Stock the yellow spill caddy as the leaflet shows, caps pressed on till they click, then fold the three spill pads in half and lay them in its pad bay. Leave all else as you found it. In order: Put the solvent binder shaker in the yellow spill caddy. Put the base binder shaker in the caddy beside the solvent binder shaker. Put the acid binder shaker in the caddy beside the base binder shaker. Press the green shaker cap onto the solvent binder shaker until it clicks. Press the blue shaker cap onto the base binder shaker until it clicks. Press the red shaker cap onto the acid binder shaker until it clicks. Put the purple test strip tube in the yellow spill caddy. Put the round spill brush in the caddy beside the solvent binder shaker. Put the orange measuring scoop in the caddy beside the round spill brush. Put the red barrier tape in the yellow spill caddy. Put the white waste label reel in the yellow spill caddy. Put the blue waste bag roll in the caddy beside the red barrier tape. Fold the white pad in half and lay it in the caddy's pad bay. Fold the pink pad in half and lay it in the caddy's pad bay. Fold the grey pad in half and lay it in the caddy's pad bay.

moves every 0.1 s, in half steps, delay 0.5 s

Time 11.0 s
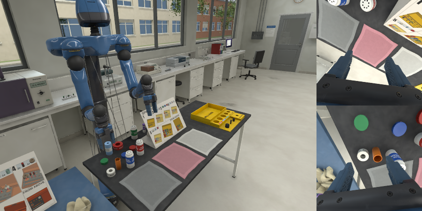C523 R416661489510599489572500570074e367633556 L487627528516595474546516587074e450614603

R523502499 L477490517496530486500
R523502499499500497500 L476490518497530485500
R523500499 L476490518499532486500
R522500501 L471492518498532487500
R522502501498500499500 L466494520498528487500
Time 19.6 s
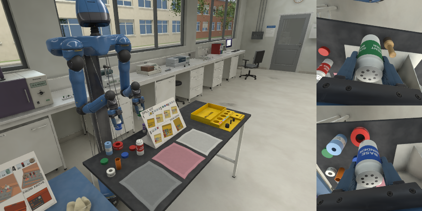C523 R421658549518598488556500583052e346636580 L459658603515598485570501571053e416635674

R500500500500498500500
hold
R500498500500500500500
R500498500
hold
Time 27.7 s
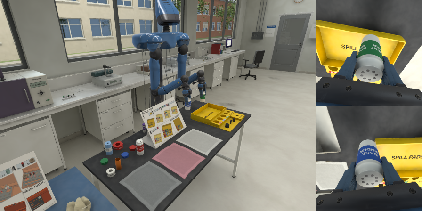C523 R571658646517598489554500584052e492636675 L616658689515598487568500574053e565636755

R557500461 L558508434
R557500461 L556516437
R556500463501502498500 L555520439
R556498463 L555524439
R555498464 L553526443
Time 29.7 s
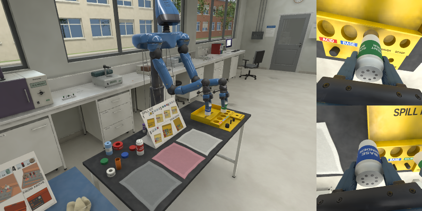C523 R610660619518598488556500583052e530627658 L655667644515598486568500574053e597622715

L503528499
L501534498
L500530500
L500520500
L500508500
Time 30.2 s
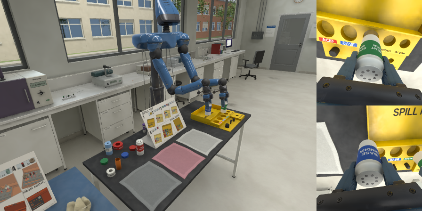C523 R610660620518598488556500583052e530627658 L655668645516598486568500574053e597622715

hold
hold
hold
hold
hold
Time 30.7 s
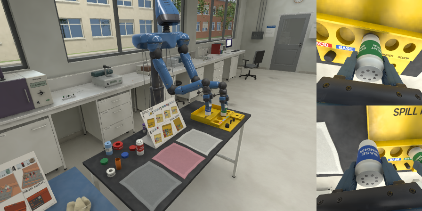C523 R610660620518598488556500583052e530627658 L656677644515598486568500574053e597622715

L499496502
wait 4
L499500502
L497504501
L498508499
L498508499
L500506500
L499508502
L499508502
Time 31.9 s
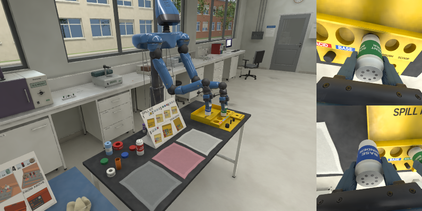C523 R610660620518598488556500583052e530627658 L656677644515598486568500574053e597622715

L499508502
L499508502
L499508502
L500508500
L500508500
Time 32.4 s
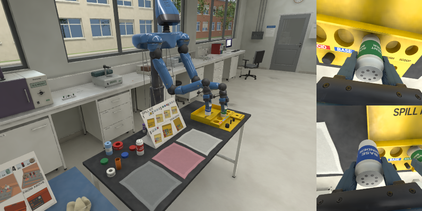C523 R610660620518598488556500583052e530627658 L656680644515598486568500574053e597622715

L498508499
L497508501
L499508502
L499508502
L499508502
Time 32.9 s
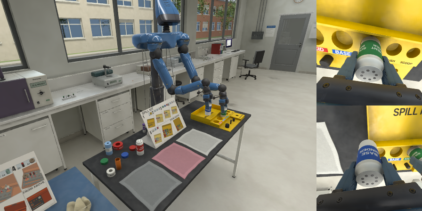C523 R610660620518598488556500583052e530627658 L656683644515598486568500574053e597622715

L500498500
hold
hold
hold
hold
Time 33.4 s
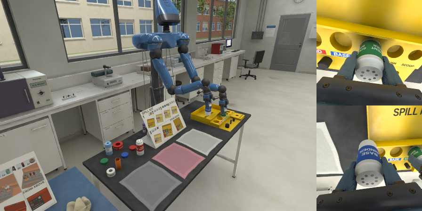C523 R610660620518598488556500583052e530627658 L656685644515598486568500574053e597622715

hold
L499500502500500500513
hold
hold
hold
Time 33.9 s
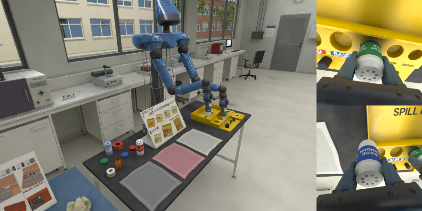C523 R610660619518598488556500583052e530627658 L656685644515598486568500574053e597622715

hold
hold
L497478501
L497456501
L499434502
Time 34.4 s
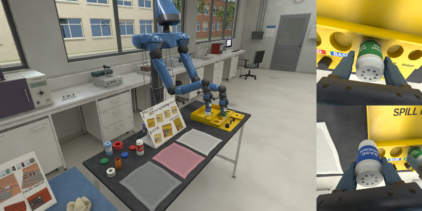C523 R610660620518598488556500583052e530627658 L656685644515598486568500574066e597622715

L499420506
L494430527
L489448549
L481466570499500502500
R501496503 L478476584
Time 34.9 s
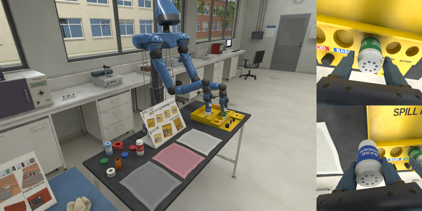C523 R610660620518598488556500583052e530627658 L656679644515598486568500574066e597622715

R510498506 L476482587500500500500
R525500509 L472484585
R540502511 L458492575502500501500
R549504514 L444498567503500502500
R556504515 L432502560
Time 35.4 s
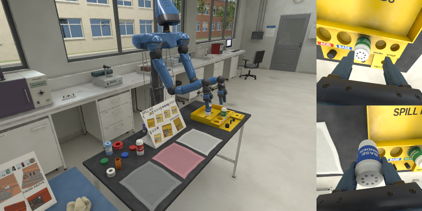C523 R610660619518598488556500583052e530627658 L653664656515598486568500574066e594626721

R556504515 L426504554502500504500
R555504517 L422506552502500504500
R555504517 L421506554502500504500
R552506518500500500500 L422506553503500504500
R550508517 L424506553502500504500
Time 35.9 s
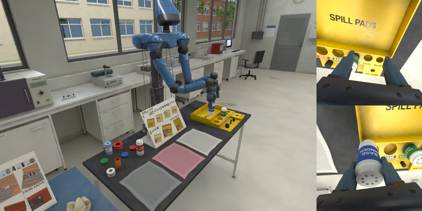C523 R620661622517598488556500583052e536624657 L641661677515598486568500574066e583633737

R546518519 L424504553502502504500
R539528520 L426504550502500504500
R525538516 L438504541503500502500
R515542511 L456502530
R505538503 L478502515501500503500
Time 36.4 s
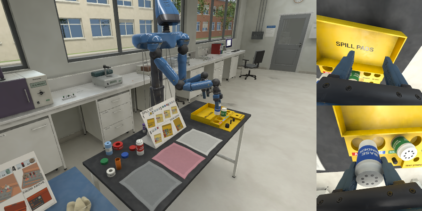C523 R635664627517598488557500582052e548616657 L620662692512599488568501574066e567636753

R500530500
R498516499
hold
R500498500
hold
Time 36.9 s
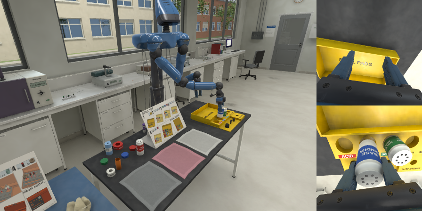C523 R644673631517598488556500583052e556609658 L604663703511599490568500573066e556634769

hold
hold
hold
hold
L498500499
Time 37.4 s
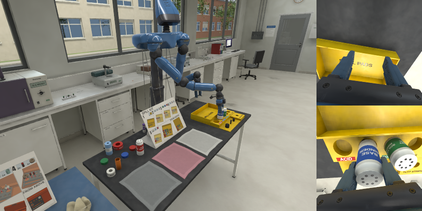C523 R644677631517598488556500583052e557609658 L604663703510599490568501573066e555634769

hold
hold
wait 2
R500502500
R500504500
R500506500
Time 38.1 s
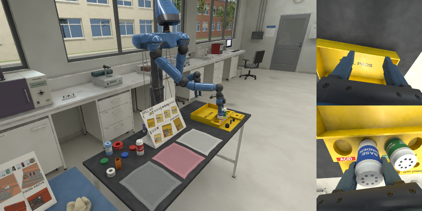C523 R644677631517598488556500583052e557609658 L604663703510599490568501573066e555634769

R500506500
R499508502
R499508502
R500508500
R500508500
R500508500
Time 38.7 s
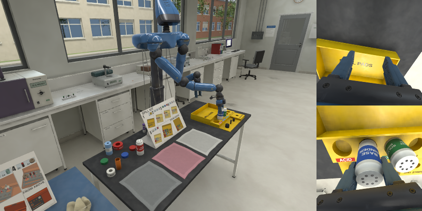C523 R644678631517598488556500583052e557609658 L604663703510599490568501573066e555634769

R500508500
R500508500
R499508502
R497508501
R500508500
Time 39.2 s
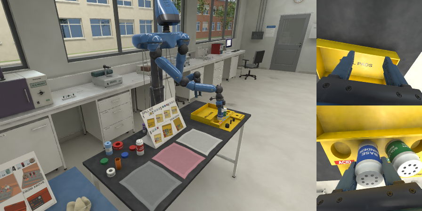C523 R644681631517598488556500583052e558608657 L604663703510599490568501573066e555634769

R500508500
R500508500
R500508500
R499510502
R500498500
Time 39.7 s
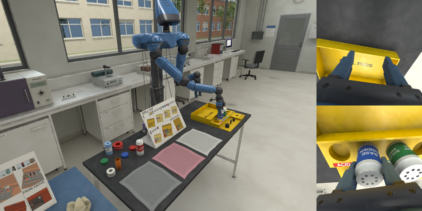C523 R644684631517598488556500583052e558607657 L604663703510599490568501573066e555634769

hold
hold
hold
hold
hold
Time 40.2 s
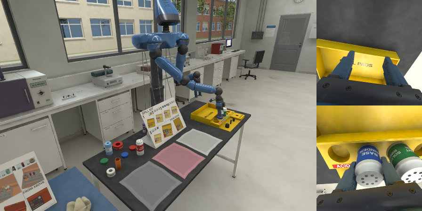C523 R644685631517598488556500583052e559606657 L603663703510599490568501573066e555634769

R499500502500500500510
hold
R500500500
hold
hold
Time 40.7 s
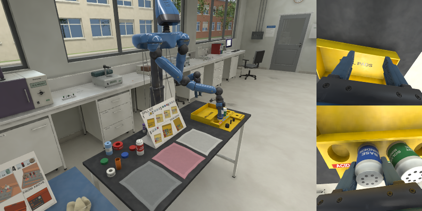C523 R644685631517598488556500583052e559606657 L604663703510599490568501573066e556634769

hold
hold
hold
hold
R500480500
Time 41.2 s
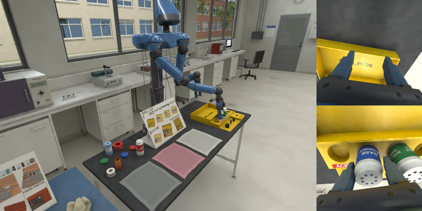C523 R644685631517598488556500583062e559606657 L604663703510599490568501573066e555634769

R500456500
R500434500
R495422502
R481424510
R461442517
R441462524
R425476531
R418482536
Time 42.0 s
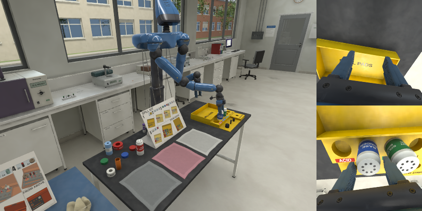C523 R644676631517598488556500583062e557609658 L604663703510599490568501573066e555634769

R416482535
R413488531
R414494527
R411498523
R410500521
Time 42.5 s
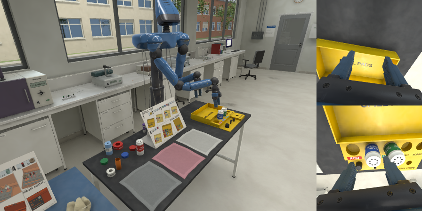C523 R632662636518598488556500583062e545620662 L604663703510599490568501573066e555634769

R411500519
R410500518499498502500
R409500520
R410500521
R411500519
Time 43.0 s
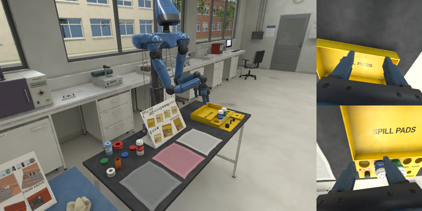C523 R608658644518598488556500583062e525631667 L604663703510599490568501573066e555634769

R411500519502498501500
R411500519
R414500518
R432500514
R453500510
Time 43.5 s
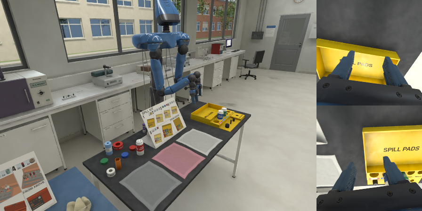C523 R583658649518598488556500583062e503636672 L604663703510599490568501573066e555634769

R474500506
hold
R503500499500498500500
R503500499
hold
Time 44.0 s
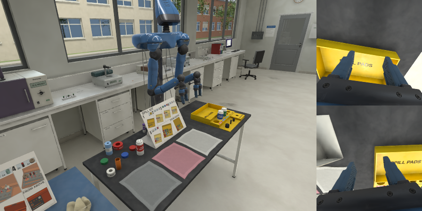C523 R560658654518598489555500584062e480635678 L604663703510599490568501573066e555634769

hold
hold
R499500502
hold
hold
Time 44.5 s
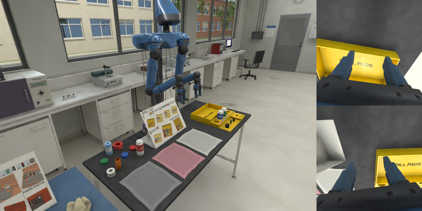C523 R557658655518598489554500584062e476635678 L604663703510599490568501573066e555634769

hold
B496500500
B485500500
B469500500
B455499500
R487494511 B447499500
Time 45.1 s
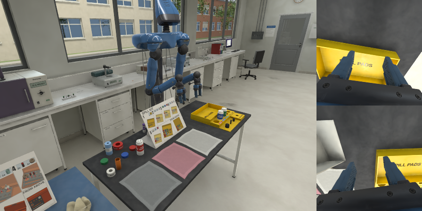C523 R557658655518598489554500584062e476635679 L604663703510599490568501573066e555634769

B446500500
B450500500
B460499500
B474499500
B490500500
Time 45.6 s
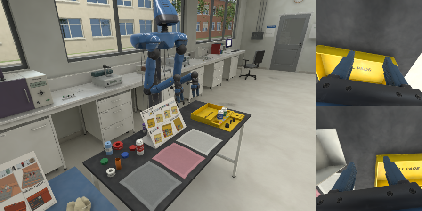C523 R549659662517598490554500584062e467635686 L596664709509599491568501573066e547634777

B500499500
B502495500
B501491500
B499487501
B498483500
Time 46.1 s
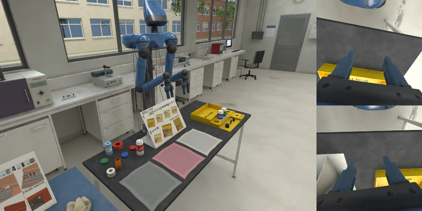C523 R528657681518598488554500584062e449635703 L575663728510599489568501573066e528634794

B498479500
B499475500
B500472500
B501469500
B501466500
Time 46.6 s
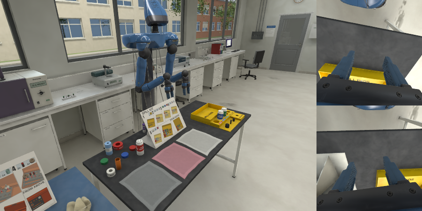C523 R528658677517598489554500584062e447635700 L575664724509599490568501573066e526634791

B500463500
B500459500
B500457501
B500454501
B500452500
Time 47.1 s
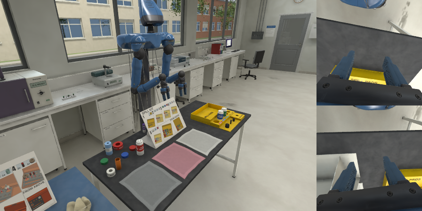C523 R517658667518598489554500584062e437635690 L565663714510599490568501573066e516634781

B500450500
B500448500
B500446500
B500444500
B500443500
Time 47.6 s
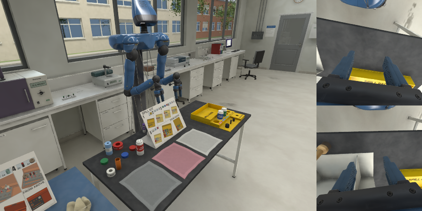C523 R502658650518598489554500584062e421635673 L549663698510599490568501574066e500634764

B500442500
B500441500
B500441500
B500440500
B500440500
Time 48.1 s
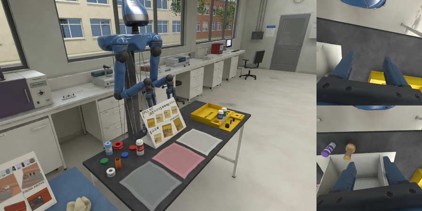C523 R482658628518598489554500584062e401635651 L529663676510599490568501574066e481634742

B500441500
B500442500
B500442501
B500443501
B500444500
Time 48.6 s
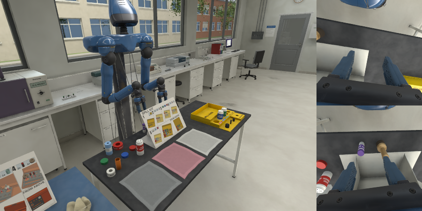C523 R460658604518598489554500584062e379635627 L507663651510599490568501574066e458634718

B500446500
B500448500
B500449500
B500451500
B500454500
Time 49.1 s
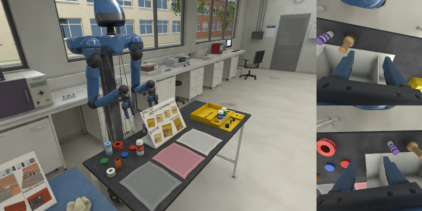C523 R438658580518598489554500584062e357635603 L485663628510599490568501574066e436634694

B500457500
B500460500
B500463500
B500465500
B500468500
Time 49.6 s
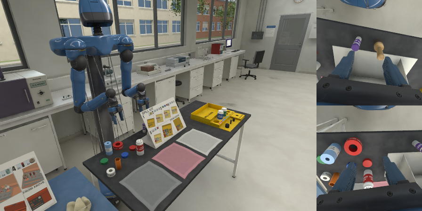C523 R418658558518598489554500584062e338635582 L465663606510599490568501574066e417634673

B500472500
B500476500
B500480501
B500483501
B500487500
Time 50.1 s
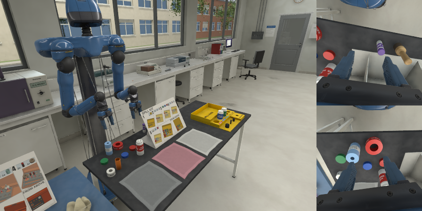C523 R403658542518598489554500584062e323635565 L450663590510599490568501574066e402634657

B500491499
B500495500
hold
hold
R522500499500498500510
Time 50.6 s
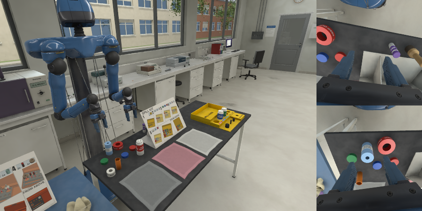C523 R395658532518598489554500584062e314635556 L442663580510599490568501574066e393634647

R543500493
R564500488500496500500
R582500485500492500500
R591498483500492500500
R592498484500494500500
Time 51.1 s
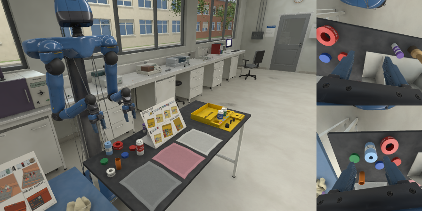C523 R393658531518598489554500584062e312635554 L440663579510599490568501574066e391634645

R591498485500494500500
R591498485500492500500
R589502486498494499500
R589506486498494499500
R588512488
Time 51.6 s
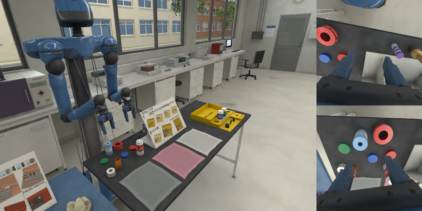C523 R412658527518598490549500587072e332636549 L440663579510599490568501574066e391634645

R588518491
R587522492
R585524493
R567520495
R549514496
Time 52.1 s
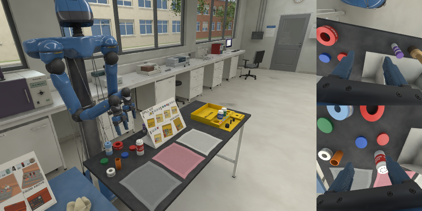C523 R437659523518598491544501590072e355633544 L440663579510599490568501574066e391634645

R524506498
hold
hold
hold
R500500500
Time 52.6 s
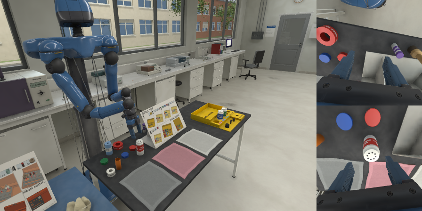C523 R460665521518598491543501590072e373625541 L440663579510599490568501574066e391634645

R500508500
R500522500
R500538500
R500552500
R500560500501500498500
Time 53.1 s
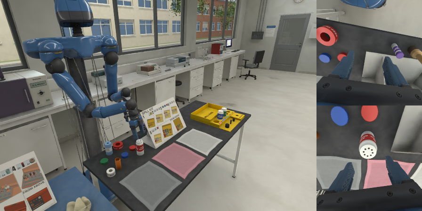C523 R463665521519598491544500590072e375624541 L440663579510599490568501574066e391634645

R500562500
R498556499
R497544501
R499526502
R500510500
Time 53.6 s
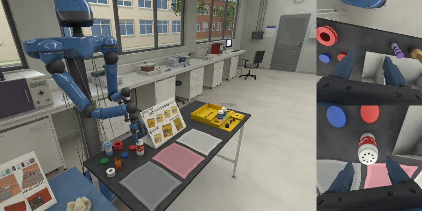C523 R463674521518598491544500590072e374625541 L440663579510599490568501574066e391634645

hold
hold
hold
R500500500500500500493
hold
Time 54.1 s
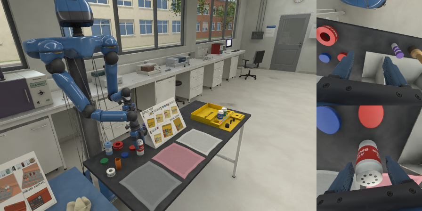C523 R463687521519598491544500590072e374625541 L440663579510599490568501574066e391634645

hold
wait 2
R499498502500500500493
hold
R500500500500500500493
hold
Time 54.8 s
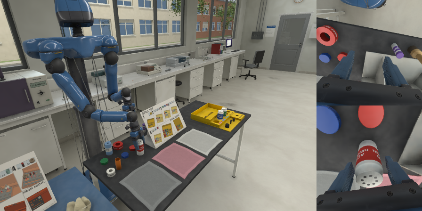C523 R463687521519598491544500590065e374625541 L440663579510599490568501574066e391634645

R500500500500500500493
hold
hold
hold
hold
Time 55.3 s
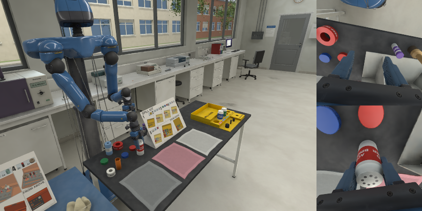C523 R463687521519598491544500590052e374625541 L440663579510599490568501574066e391634645

R500478500 L500500500500500500503
R500454500
R500428500
R498410499
R497404498
R489412496
R469430489502502501500
